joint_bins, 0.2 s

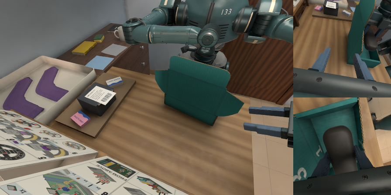R joints 92 10 -83 99 -87 97 9, 384 33 107, 0 -1 -100, -98 18 0, 54. L joints 93 42 -93 53 -26 91 90, 557 207 183, -17 -87 -46, -98 19 0, 55. Torso joints 361. Base. Camera 882 62 526, -60 -33 -73, -43 90 -5

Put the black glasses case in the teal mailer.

118 129 119 130 116 119 128 111 128 128 128 127 128 128 128 128 128 128 128 128
